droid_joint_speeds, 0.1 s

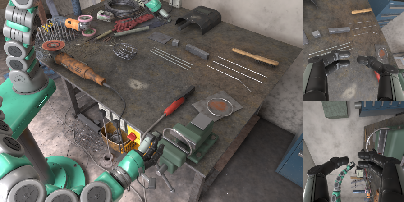R joints -19 19 29 9 60 30 78, 841 -180 1138, 46 89 0, -1 1 -100, 18, tips 0 -18 130, 12 17 131, -12 17 131. L joints 13 8 10 17 -16 15 113, 726 515 1152, 62 19 -76, 59 -75 29, 13, tips 0 16 129, 12 -14 131, -12 -15 131. Camera 917 -601 1716, -17 69 -70, 97 24 0

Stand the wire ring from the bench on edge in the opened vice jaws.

done
